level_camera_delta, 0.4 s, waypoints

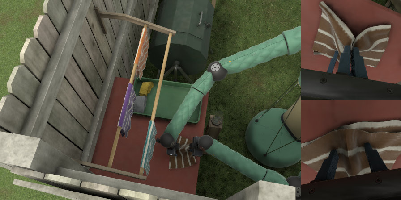R 19 1802 447, 24 97 -5, 15 2 99, 52. L 115 1743 437, -33 94 7, -8 4 -100, 4. Base. Camera 1820, -7 91 41, 100 8 0

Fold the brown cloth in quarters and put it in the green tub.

R501501501500500500490 L500500500500500500502 B500500500
